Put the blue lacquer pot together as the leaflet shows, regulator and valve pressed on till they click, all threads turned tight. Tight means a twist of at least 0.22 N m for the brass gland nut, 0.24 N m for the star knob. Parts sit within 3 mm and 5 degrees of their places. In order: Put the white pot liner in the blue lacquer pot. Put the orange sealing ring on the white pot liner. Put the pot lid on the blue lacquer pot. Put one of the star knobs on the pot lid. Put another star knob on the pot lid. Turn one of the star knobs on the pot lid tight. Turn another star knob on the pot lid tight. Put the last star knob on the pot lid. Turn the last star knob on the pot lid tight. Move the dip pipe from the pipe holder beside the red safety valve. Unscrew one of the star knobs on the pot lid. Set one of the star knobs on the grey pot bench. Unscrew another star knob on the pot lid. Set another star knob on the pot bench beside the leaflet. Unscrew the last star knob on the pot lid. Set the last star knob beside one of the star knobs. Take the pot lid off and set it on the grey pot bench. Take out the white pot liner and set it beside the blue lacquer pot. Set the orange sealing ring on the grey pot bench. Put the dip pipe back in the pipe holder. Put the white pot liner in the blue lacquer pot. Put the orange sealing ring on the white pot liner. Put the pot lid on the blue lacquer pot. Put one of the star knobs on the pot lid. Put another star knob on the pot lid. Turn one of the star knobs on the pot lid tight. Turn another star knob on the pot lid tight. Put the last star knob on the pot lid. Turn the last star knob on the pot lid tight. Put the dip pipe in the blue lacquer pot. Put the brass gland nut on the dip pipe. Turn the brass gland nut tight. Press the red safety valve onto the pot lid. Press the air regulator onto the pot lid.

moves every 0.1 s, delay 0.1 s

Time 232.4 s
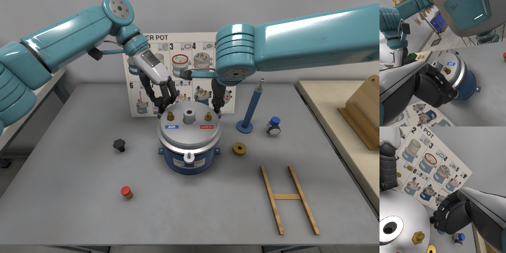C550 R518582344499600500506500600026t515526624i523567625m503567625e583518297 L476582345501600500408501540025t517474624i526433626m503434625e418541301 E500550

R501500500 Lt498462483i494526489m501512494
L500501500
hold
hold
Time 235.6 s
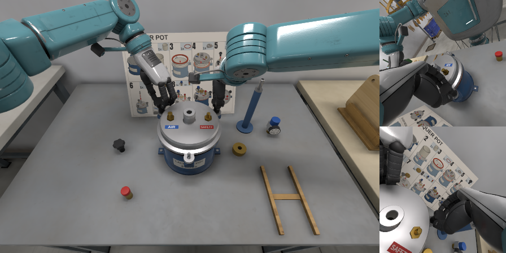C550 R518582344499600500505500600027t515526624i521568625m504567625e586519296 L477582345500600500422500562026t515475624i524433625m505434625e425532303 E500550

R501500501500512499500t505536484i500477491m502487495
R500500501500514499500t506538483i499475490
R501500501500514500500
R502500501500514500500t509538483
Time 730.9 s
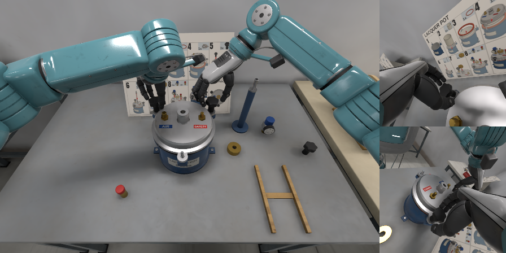C550 R515583346499600500409499459045t515517624i521577625m504577625e569548302 L473583347500600500565500424045t515483624i521423625m504423625e421543302 E500550

R500500500501461499500 L500500500
R500499500500475499500
R500499500500490499500
hold
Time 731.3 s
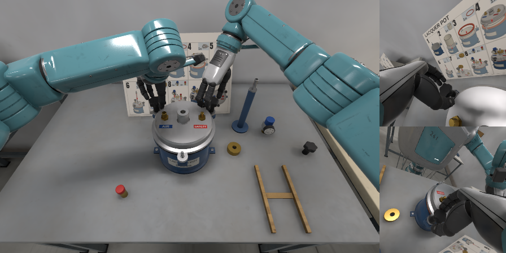C550 R515583346499600500436499423045t515517624i521577625m504577625e553541303 L473583347500600500565500424045t515483624i521423625m504423625e421543302 E500550

hold
hold
hold
R500500500
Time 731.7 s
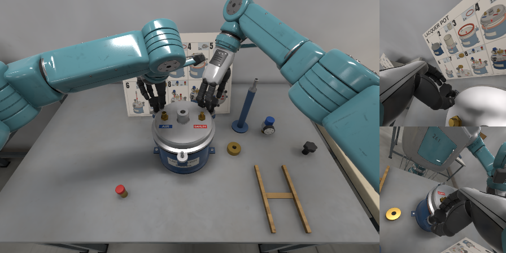C550 R515583346500600500436500423045t515517624i521577625m504577625e553541303 L473583347500600500565500424045t515483624i521423625m504423625e421543302 E500550

R499500500
hold
hold
hold
R500500499500502500500t500505500i500495500m500496500 L500500500500502500500t500495500i500505500m500505500
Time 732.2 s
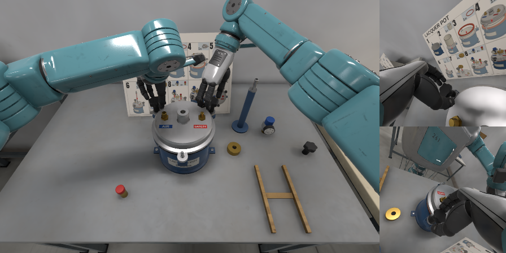C550 R515583346500600500436500423045t515517624i521577625m504577625e553540303 L473583347500600500565500424045t515483624i521423625m504423625e421543302 E500550

R500500499500504500500 L500500500500504500500e495494499
R500501500500505500500t500505500i500495500m500496500 L500500500500505500500t500495500i500505500m500505500e494491499
R500500500500505500500t500504500i500495500m500496500 L500500500500505500500t500496500i500504500m500505500e494491499
R500500500500506500500t500504500i500495500m500496500 L500500500500506500500t500496500i500504500m500505500e494492499
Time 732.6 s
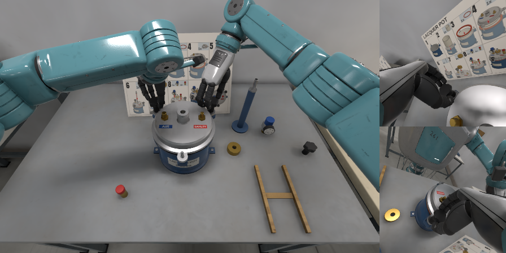C550 R515583346500600500432500427035t515522624i521571626m504572625e557542304 L473583347500600500560500420034t515478624i521429625m504429625e419540301 E500550

R500500500500507500500t500504500i500499500m500496500 L500500500500507500500t500499500i500504500m500505500
R500500500500510500500t500504500i500501499m500496500 L500500500500510500500t500501500i500504500m500502500e491490498
R500500501500513501500t501506499i499494499m500498500 L500500500500513500500t500499500i499500500m500501500
R500500500500516501500t502520494i499484496m500494498 L500500500500516500500t501484496i499508498m500504498
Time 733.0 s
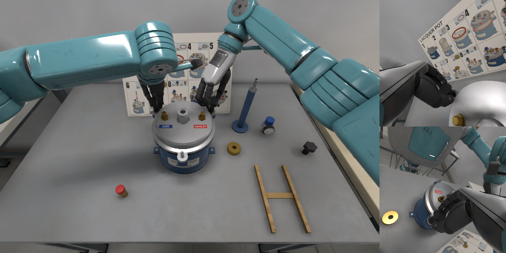C550 R515583346500600500424500435031t515524625i521571625m504569625e563545303 L473583347500600500550500413032t516479625i521432625m504432625e415537300 E500550

R500500500500520500500t503528490i499478494m500491496e526509496 L500500500500520500500t502469490i499516494m500509496
R500500501500530500500t503529489i499479493m500490496 L500500500500530499500t502470490i500517494m500510496
R500500501500541500500t504530490i499478493m500490497 L500500500500541499500t501470490i500518494
R500500501500547501500t504533487i499475491m501489496 L500500500500546500500t502467487i499520493m501511496
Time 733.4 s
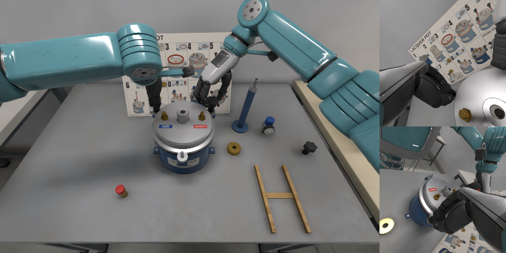C550 R514583346501600500405501467028t515526624i521569625m504568625e577551300 L473583347500600500515500401027t516475624i521433625m504433625e405538296 E500550

R500500501500548501500t505536485i499473490m501488496e540508485 L500500500500547500500t502463485i499522492m501512496
R500500501500547501500t505539483i498472489m501487495 L499500500500548500500t503462484i499523491m501513495
R500500501500547500500 L499500501500548499500
R500500501500548500500 L499500501500548499500
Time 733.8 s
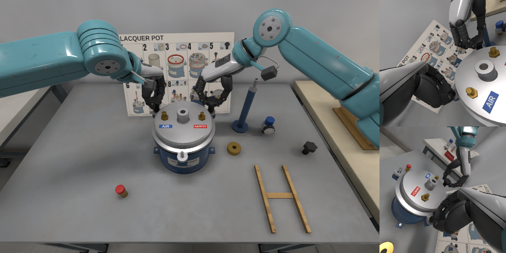C550 R514583346500600500406500535027t515526624i521568625m504567625e590553295 L473583346499600500449500414027t516475624i522434625m504433625e395539291 E500550

R500500502501548500500 L499500501500548499500
R500500502501548501500 L500500501500548500500
R500500502500548501500 L500500501500547500500
R500500502500548501500 L500500501500547500500
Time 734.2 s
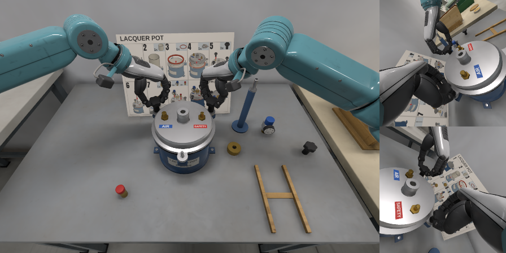C550 R514583346500600500450500587027t516526624i519568625m504567625e589553295 L473583346499600500406500467027t517475624i522433625m504433625e399543293 E500550

R500500502500548500500 L500500502499548500500
R500500502500548500500 L500500502499549500500
R500500502500548500500e462491513 L500500501500548500500e550490519
R500500502500548499500e463478513 L500500501500548500500t500463484i498524491
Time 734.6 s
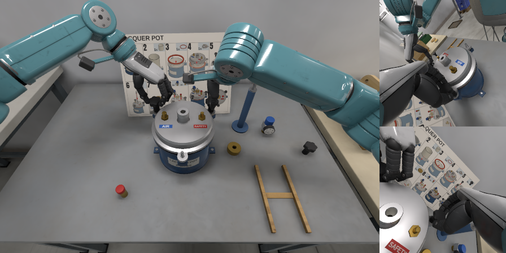C550 R514583346499600500526501597027t515525624i519568625m504567625e576553300 L472583346500600500409500542027t518475624i522433625m504433625e416543300 E500550

R501500502500545499500e466472511 L500500501500545500500
R501500502500529499500 L501500501499529500500
hold
L501500501500502501500
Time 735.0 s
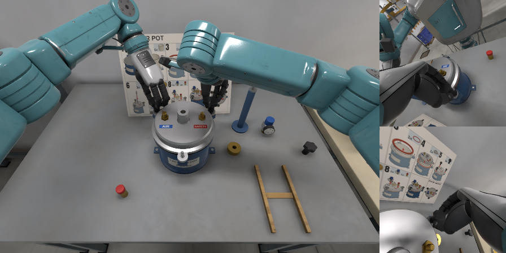C550 R514583346500600500563500578027t515525624i519568625m504567625e567546303 L472583346501600500435501576027t518474624i520433625m504433625e433539304 E500550

hold
R500500501500500500500 L500500501500500500500
hold
hold
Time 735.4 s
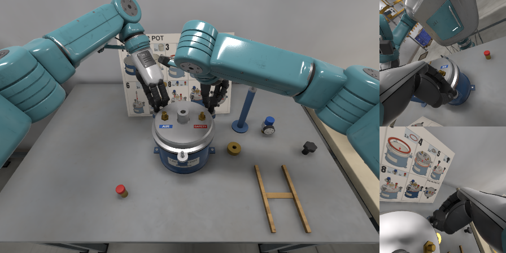C550 R514583346499600500563500577027t515525624i519568625m504567625e567546303 L472583346501600500435501576027t518474624i520433625m504433625e432539304 E500550

Rt503539483i501473490m500489496 Lt499464484
Rt503534486i501476491m500490496 Lt499469488i500522492m500512496
R501500501500499499500t501515496i501490497m500496498 L501500501500499500500t499486497i500509498m500505499
R502500502500497499500t501500500i500501500m501500500e504494500 L502500501500497501500t500501500i499500500m501500500
R502500502499495500500t500499500m501501500e506491500 L502500500500495501500t500501500i499499500m501499500
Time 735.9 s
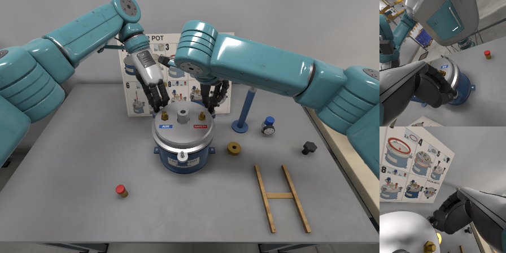C550 R514583346500600501563499578028t515524624i519568625m503567625e567545303 L472583346501600500434500575028t517475624i521432625m504432625e432539304 E500550

R501500501499493500500t500499500i499502500m501502500 L501500500500493500500t500501500i499498500m500498500
R500500501499488499500t500500499i500503500m500503500e512489499 L501500501500489500500t500501500i500498500m500498500
R500500501500483499500t500497499i500505500m500505500e516485499 L501500501500483500500t500504500i500496500m500496500
R501500500499471500500t500494499i501507500m500507500 L501500500500471500500t498507500i500492500m500494500
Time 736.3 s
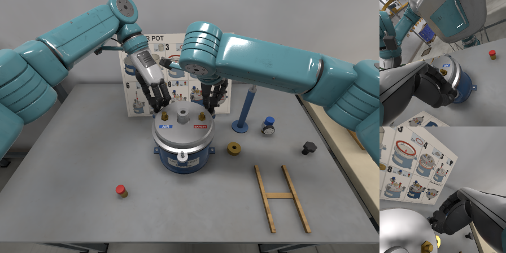C550 R514583347500600501549499587036t515520624i519572625m504570625e572540302 L473583346500600501422500563035t518478624i520428625m504429625e425541303 E500550

R501501499499457500500i502504500 L500500500500457500500i500494500
R500500498499449500500t500498500 L500500500500450500500t498503500i501498500e446505481
R500500498499448500500t500501500 L500499499500448499500t499500500
R500500499499449500500t500502501 L500500499500449499500t499499500
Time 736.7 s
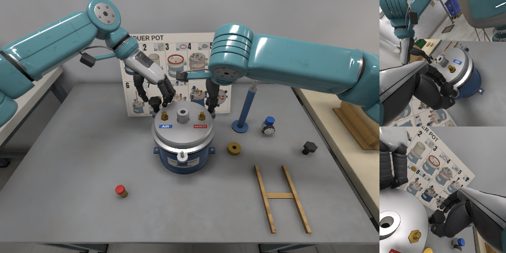C550 R514583346501600500493500600045t515516624i520576625m504575625e588541298 L473583347499600500401498510045t516483624i521423625m504424625e404543296 E500550

R500501500500449501500 L500500500500450499500
R500500500500450501500 L500500501500451499500e478486487
R501500500500452501500 L501500500500452498500e488490493
R500500500499452501500m500500501 L501500500500452499500e498500499
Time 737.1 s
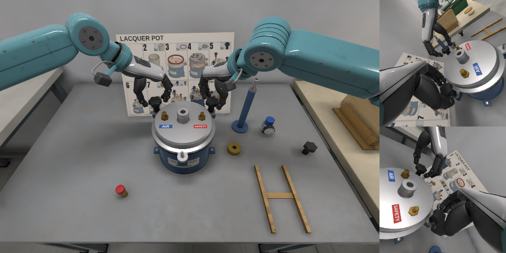C550 R514583346501600500428501570043t515518625i521576625m504576625e595542294 L473583347499600500419499442044t515483624i521424625m504424625e395539291 E500550

R500500501499451501500 L500500500500451499500
R500499501500450500500 L500499501500450499500
R500500500500449500500 L500499501500449500500
R500500500500448500500 L501500501500448501500e536496519
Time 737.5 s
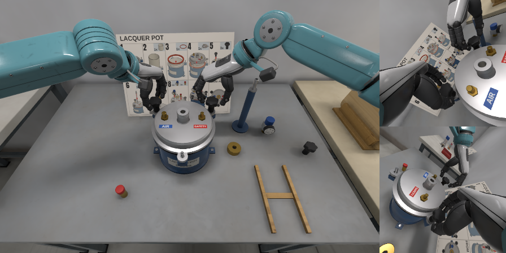C550 R515583346500600500400500497043t515518625i521576625m504576626e585545298 L473583346501600499485500401044t515483624i521424625m504424625e401539294 E500550

R500501500500448500500 L500500501500447501500e541491519
R500500499501457500500 L500499501500457501500
R500499499501477500500e472490507 L499500500500477501500
R500500500500493499500
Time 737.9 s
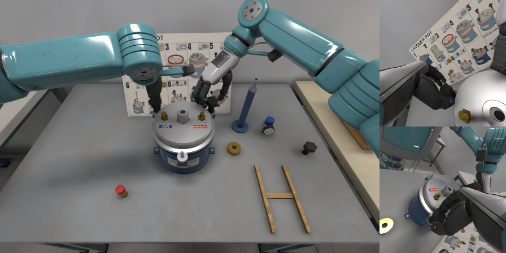C550 R514583346499600500418499443043t515518625i521576625m504576626e568542303 L473583347500600500542500409044t515483624i521424625m504424625e414537300 E500550

L500500500500499500500
hold
hold
R501500500501502499500t500505500i501496500m500494500 L500500500500502500500t500495500i500505500m500505500
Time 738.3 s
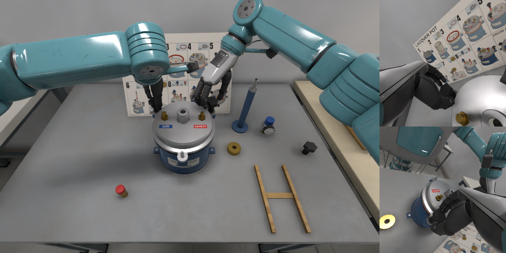C550 R514583346500600500419499442043t515518625i521576625m504576626e567541303 L473583347500600500543500410044t515483624i521424625m504424625e414537300 E500550

R501500500501504499500 L500500500500504500500
R500500500500505500500t500505500i500496501m500494500 L500500500500505500500i500505500m500505500
R500500500500505500500t500505500i500496501m500494500 L500500500500505500500t500496500i500505500m500505500
R500500500500506500500t500505500i500495500m500494500 L499500500500505500500t500496500i500505500m500505500
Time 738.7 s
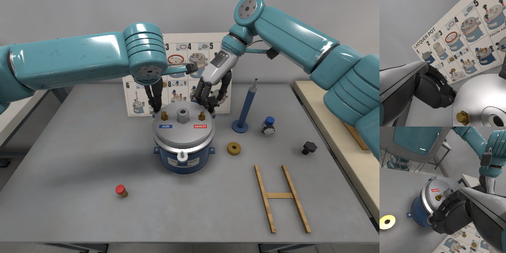C550 R515583346500600500415500447033t515523625i521572626m504570626e570542303 L473583347500600500537500407033t515478624i521430625m504430625e412537299 E500550

R500500501500507500500t500505499i500492499m500499499 L500500500500507500500t500501500i500505500m500505500
R501500501500510500500t500507498m500496498 L500501500500510500500i500505500m500501500
R501500501500512501500t502523493i499484495m501491496 L500501500500512500500t500491499i499505499m500503499
R501500501500511501500t504536486i498475491m501486495 L500500499500511500500t501474493i499513496m500507497
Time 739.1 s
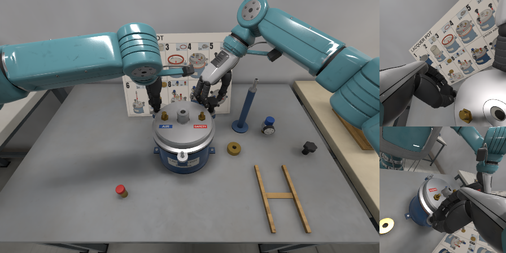C550 R515583346501600500410500457029t515525624i522570626m504569626e574543302 L473583347500600500526500403031t516479625i521434626m504433626e409538298 E500550

R500500501500509500500t505539483i498472489m501484494 L500500499500508500500t503462486i499521491m500511495
R500500501500507500500 L500500500500507500500t502469489i499519493m500510496e495496498
R500500501500506500500i499472489 L500500501500506500500t501466487i499522491m501511495
R500500501500506500500e507497498 L500500501500506500500t502463485i499524490m501513495
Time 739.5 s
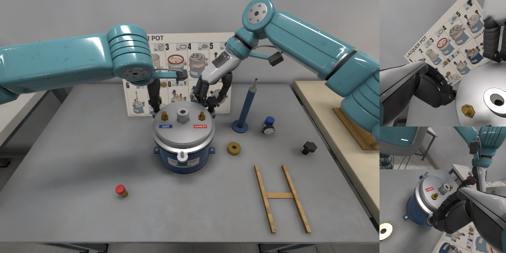C550 R514583346500600500405500468027t516526624i520569626m504567625e578544301 L473583347500600500514500401027t517475624i521434625m504433625e406537297 E500550

R500500501500507500500 L500500501500507500500t502461483i500525490
R500500500500499500500 L500500500500499500500
hold
hold
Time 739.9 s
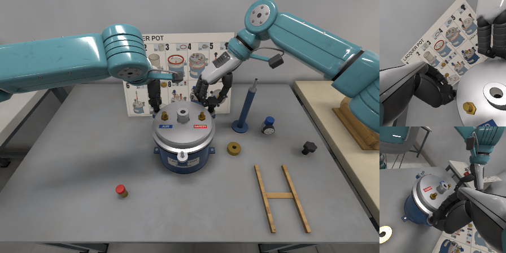C550 R515583346500600500404500471026t517526624i520569626m504567625e578543301 L473583346500600500512500401026t517475624i523434625m504433625e406537297 E500550

hold
hold
R500500500500508500500t502536484i500473490m501486495
R500500501500518500500t501530489i500478493m501489496
R500500501500530500500t501528490i499479493
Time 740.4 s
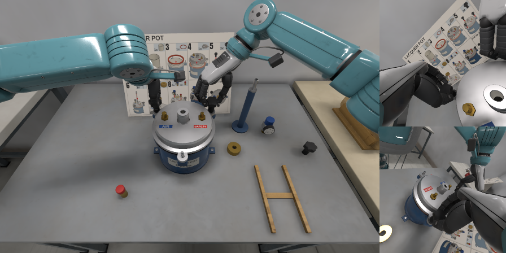C550 R514583346501600500402500478026t516526624i523568626m504567626e582544300 L473583346500600500512500401026t517475624i523434625m504433625e406537297 E500550

R500500501500541500500i497480493
R500500501501547501500t503532488i497478492m500488495
R500500501501548501500t504536485i498475491m500487495
R500500501500547501500t504539482i498473489m500485494
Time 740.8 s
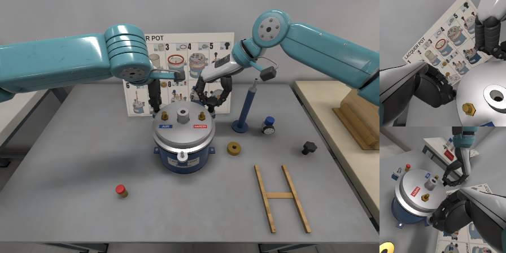C550 R514583346501600500407501537027t515526624i522568626m504567625e594542295 L473583347500600500512500401026t517475624i523434625m504433625e406537297 E500550

R500500502500547501500
R500500502500548501500
R501500502500548500500t505536485i497476491m501487495e486491508 L500500501500501500500
R501500503500548500500t506537484i497475491m501486495
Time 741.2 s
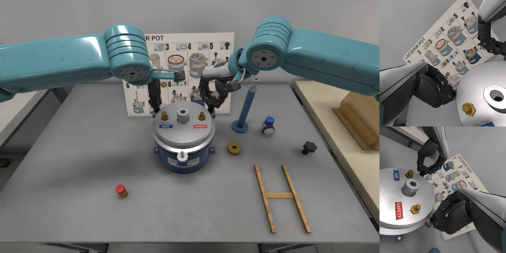C550 R514583346500600500451500587026t513526624i523567625m503567625e592539296 L473583347500600500512500401026t517475624i523434625m504433625e406537297 E500550

R501499503500549500500i498476491
R502499503500549500500t508538484i498475491
R502500502500547499500t509540482i498474490m501485494e463497512
R500500500500502499500t508540483
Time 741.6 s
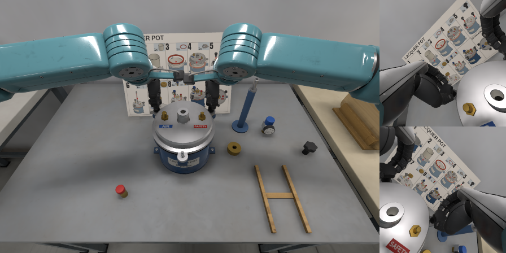C550 R514583346498600500497500600026t512525624i522567625m504567626e586538299 L473583346501600500511500401026t517475624i524434625m504433625e406537297 E500550

Ri499474489
R501500501499501499500
hold
L500500501
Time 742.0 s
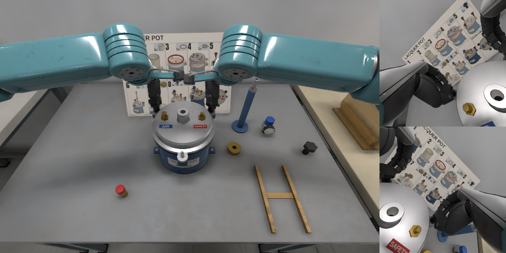C550 R514583346499600499498501600026t511526624i524566625m504567626e585538299 L473583346500600500512500401026t517475624i524434625m504433625e406537297 E500550

R500500500 L500500501500501500500
L500500501500507500500
Rt507536485i496478491m501487494 L500500500500512500500
Rt508538484i496476491m501486494 L500500500500515500500
